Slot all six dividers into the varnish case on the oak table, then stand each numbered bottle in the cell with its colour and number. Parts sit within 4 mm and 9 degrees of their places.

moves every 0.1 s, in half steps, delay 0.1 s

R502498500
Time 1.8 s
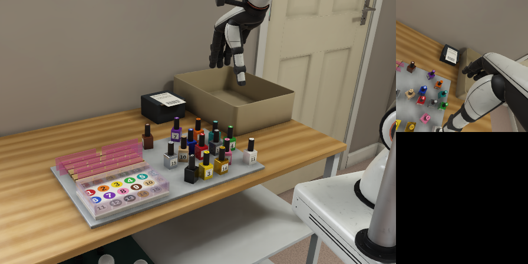C525 R521581525500600501463499593136t521485675i530648677m506649678r482650673l460647646e622495439

Ri499500500m500497500
Ri497500500m500473498r500485502l500497502
Ri494500500m501438479r501441491l502469509
Ri493500499m502423446r502416458l509424494
Rm503444439r503429424l511414454
Rm502476456r501467433l506445432
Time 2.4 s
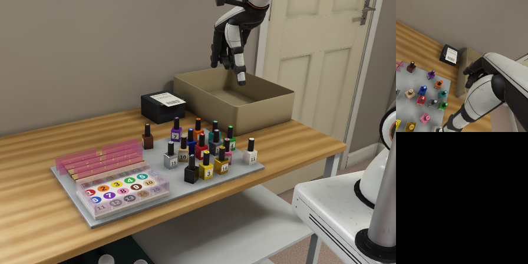C525 R521581525500600501463499593110t521484675i524647677m507585655r483589661l464610655e622495439

Rm501495483r501494465l502484452
Rm500498491l499502479
Ri499501500m500500494r501501498l501501494
R494500497t500506501i499496500m500500495l501501495
R483498491t500511501i500490500
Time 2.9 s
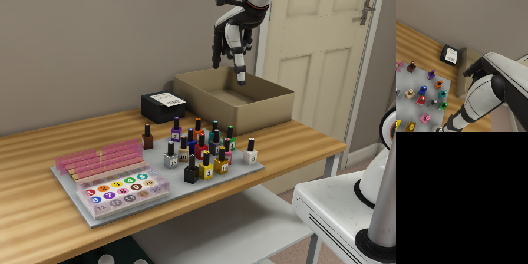C525 R521581525500600501463499593097t521484675i522643678m508561607r485557595l469555587e622495439

R468498484502498500500t500513501i500488500
R451498475t500513500i500489500
R432500468502496502500t500512500i500488500
R419502462502496502500t500512500i500488500
R412508459504496503500t500513500i500489500
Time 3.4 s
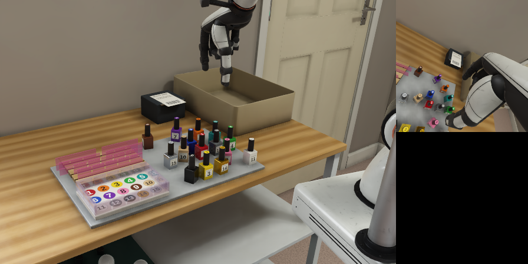C525 R509580520499600502461498592070t522503676i521627678m509562606r486557594l470555585e617494443

R408512456504494503500t500512500i500488500
R406518454t500511500i500488500
R408522456501496504500t500510500i500488500
R408528456503494505500t500510500i500488500
R410532458503494505500t500510500i500487500
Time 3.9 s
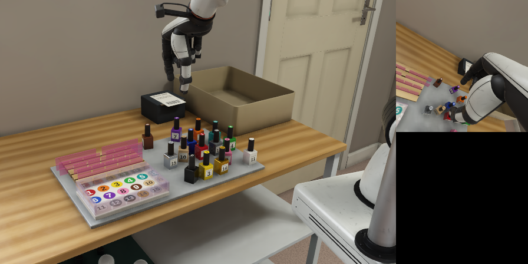C525 R484585508498600505458495591043t522521677i521607678m509562606r486557594l470555585e599495449

R414540459503496505500t500510500i500487500
R416546459501496504500t500510500i500487500
R419556462501496504500t500510500i501487500
R425564465503496505500t500511500i500493500
R436570471503496505500t500511500i501494500
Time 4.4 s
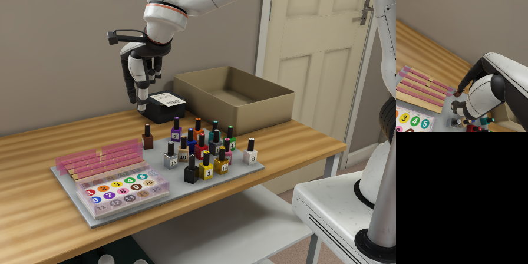C525 R459597497497600507454492589018t522536677i522588679m509561605r486557594l470555585e578501451

R448576475501496504500t500511500i500497500
R463574481t500502499i501494498r500500499
R477566490t501513496i502484495m500500496r500500496l501501497
R492552497t500503500i500501500m500501500r500499500l501500500
R498536500500498502500t500507499i500496499m500500499r500500499l500500499
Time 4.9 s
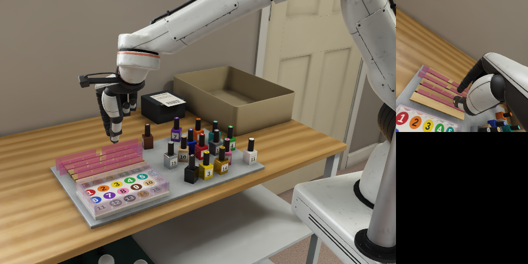C525 R446616491496600508452490587000t522549676i523577677m509562605r486557593l470556584e562510450

R502520500t501513496i502490496m500500497r500501497l500500497
R502508500t499497501i499504501m500500501r500500501l500500501
Rt499495502i499508502
Rt499495502r500500503
hold
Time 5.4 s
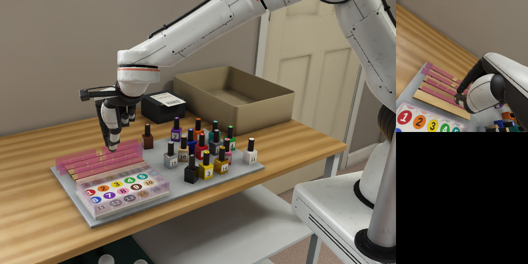C525 R445622491495600508452490587000t522553676i523578677m509562604r486557593l470555584e560512450

hold
hold
R504496501
hold
R504496501
hold
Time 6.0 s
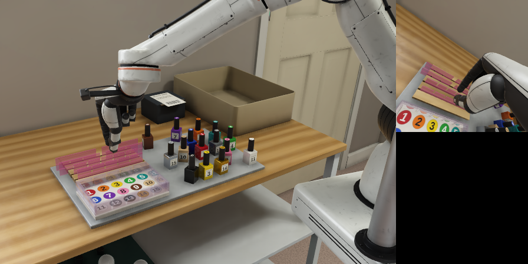C525 R446622491495600508452490587000t521551677i523581678m509562605r486557594l470555585e560512450

hold
R501508496
R499518494498500502500
R499530496
R502534500
R502532500
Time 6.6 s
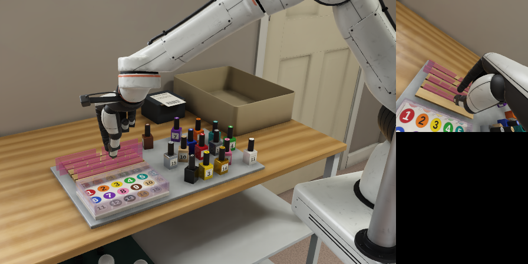C525 R445627490494600507452491587000t521551677i523581678m509562605r486557594l470555585e558513450

R502524498
R502516498
R502514500
R502510500
R502506500
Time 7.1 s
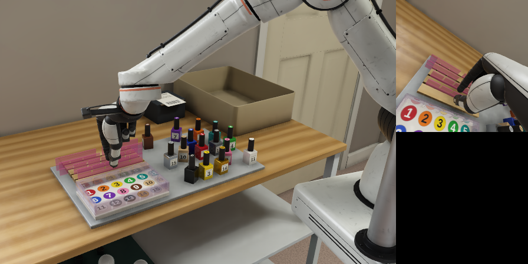C525 R445633490494600507452491587000t521551677i523581678m509562605r486557594l470555585e556515451

hold
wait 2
R502500500t500505500i500497501
hold
Rt500505500i500495500
R502496498t500505500i501494500
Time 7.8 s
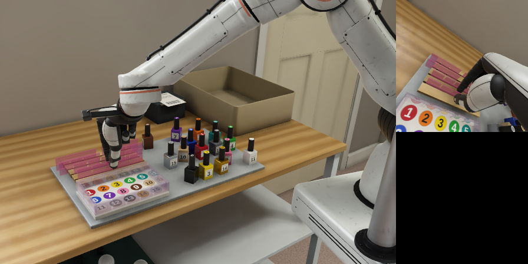C525 R445634490494600507452491587000t521554677i523579679m509562605r486557594l470555585e555516451

R502486498
R502474498t500505498i501493497m500500499r500500499l500500499
R502466500t501512495i502487494m500499495r500500496l501500496
R502466500t502517493i503483493l501501496
R502478500m500500495r500500496l501501496
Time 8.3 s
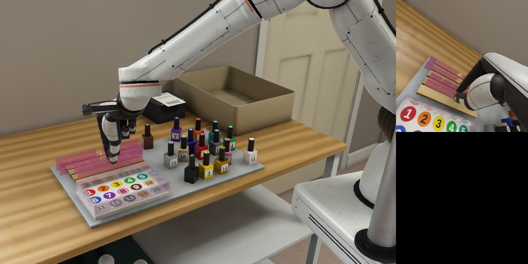C525 R445630490494600507452491587000t521556677i523576678m509562604r486557592l470555583e557514450

Rm500500495r500500496l501501496
Rr500500496
Rm500500496r500501496l501501497
R502496498m500500496r500501496l500501497
R505488493
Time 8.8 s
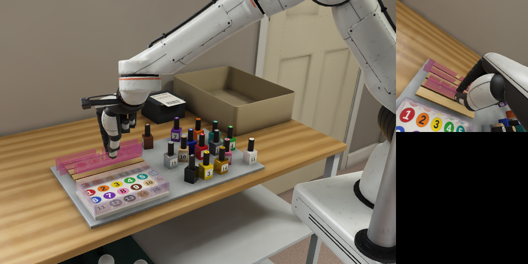C525 R445627490494600507452491587000t521557676i524576678m509562596r486557586l470557577e558513450

R509480483m500500496r499501496l500501497
R518476469500502500500
R526478456m500501497r499501497l500501498
R532480441
R536484429500502498500m500502498r500502499l500501499
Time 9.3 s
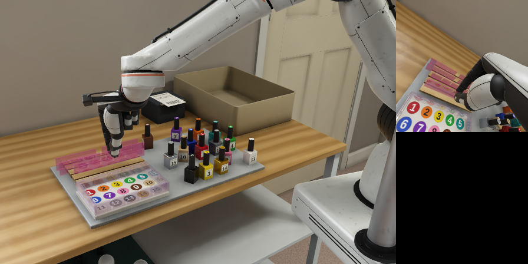C525 R448623484494600507453491588000t521557676i524575678m509562591r486559581l469559573e562510448

R537488425
R536492431500502498500
R532496443
R526500454
R515506472
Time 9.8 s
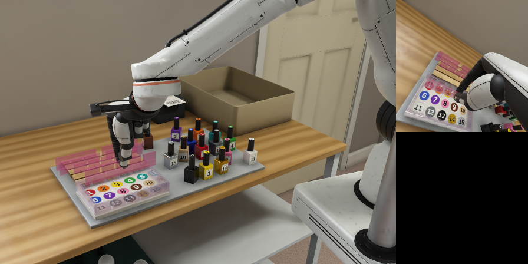C525 R457620465494599508454490588000t521557676i524575678m509564589r486560580l469560572e569506441

R508510489
R502508498
R502502500
hold
R502498500
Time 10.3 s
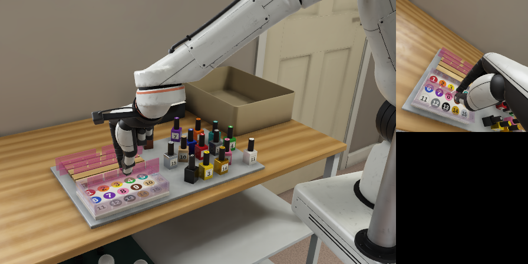C525 R459622462495600508454491588000t521557676i524575678m509564589r486560580l469560572e569506440

R502498500500502500500
R502504500
R502508498
R504508501t503516495r499501499
R504508501
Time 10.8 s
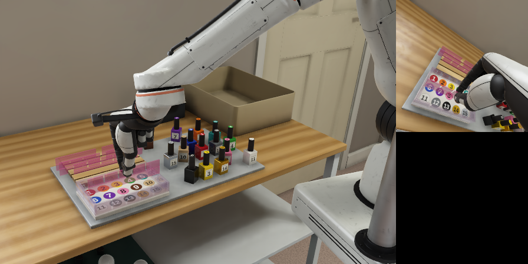C525 R459623461495600508455491589000t521557676i524575678m509564589r486560580l469560572e568506440

R502508500
R500508500
hold
hold
R502498500500500502500
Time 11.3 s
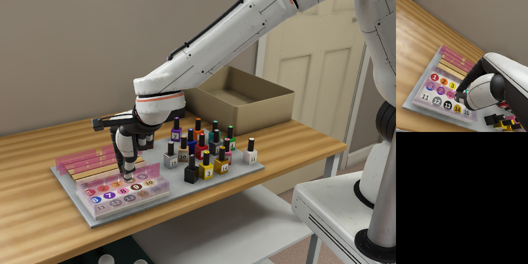C525 R459625461495600508455491589000t522557676i524576678m509564589r485561580l469560572e567507440

hold
hold
R502502500
R502506500
R502510500
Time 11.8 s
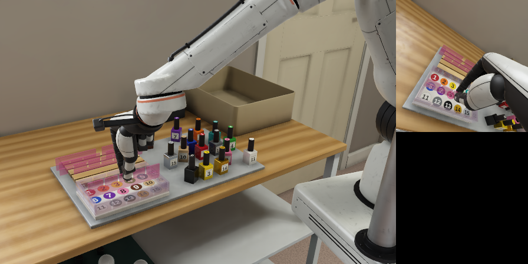C525 R459626461495600508455491589000t522557676i524576678m509564589r485561580l469560572e568507440

R502512500
R502516500
R502516500500500502500
R502514500
R502510500
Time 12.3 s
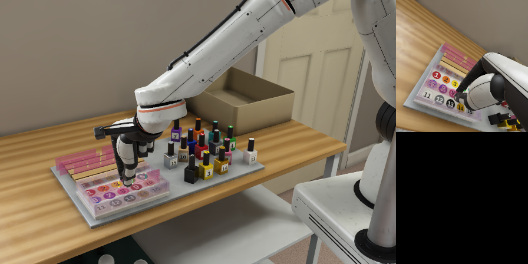C525 R459630461494600508455490589000t522557676i524576678m509564589r485561580l469560572e566508439

hold
hold
hold
R502500500t503512496i502488496
Rt501504499i501496499
Rt500499500i500501500
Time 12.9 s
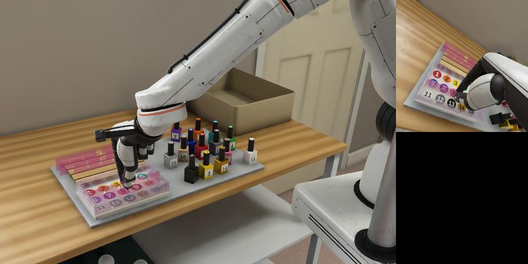C525 R459631461494600508455490589000t522557676i524576678m509564589r485561580l469560572e565508439

Rt500498500
Rt500498500i499502500
R502496500t500498500i499502500
R502482500t500497500i499504500
R502468502
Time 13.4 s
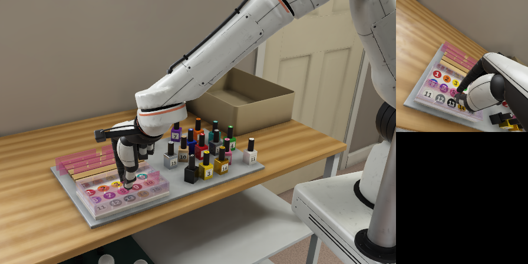C525 R460631461494600508455490589000t522554677i523578679m509564589r485561580l469560572e565508439

R496456511m500501504r501497504l500500503
R488450524t500499500m500498509r501497509l500497507
R476456547m500495509r501500507l501495506
R464470567m500498509r500499504l501497506
R458488582m500502505r499500503l501501504
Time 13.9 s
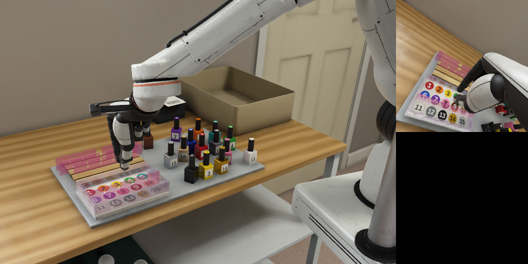C525 R456620469494600508455490589000t521552676i523582679m509561598r486559587l469556579e568506442

R455500586m500502505l501501504
R457510586r500500503
R460514578r500500503
R468518566m500499502r500500503l500499501
R475522549502502502500l500499501
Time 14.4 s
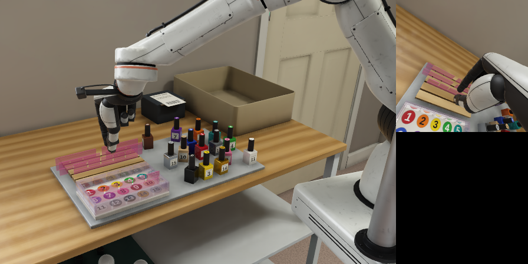C525 R444622491495600507455491589000t522552676i523582679m509562604r486558592l470556583e559512450

R485524526r500499502
R494520511
R500510502
hold
hold
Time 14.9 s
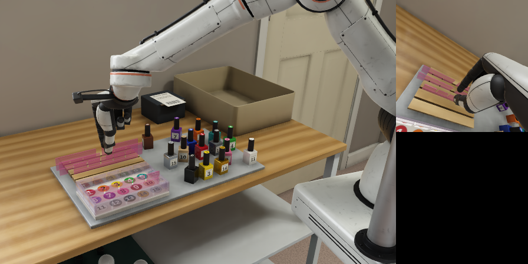C525 R441627496494600508455491589000t522552676i523582679m509562605r486557594l469555584e554516453

hold
hold
R502506498
R502516498
R502522498
R500520500
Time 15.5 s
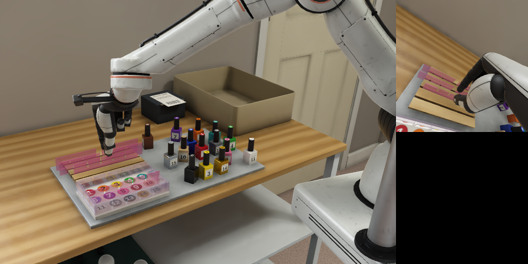C525 R441628496494600508455490589000t522552676i523582679m509562605r486557594l469555584e554517453

R502516500
R502514500
R502510500
R502506500
hold
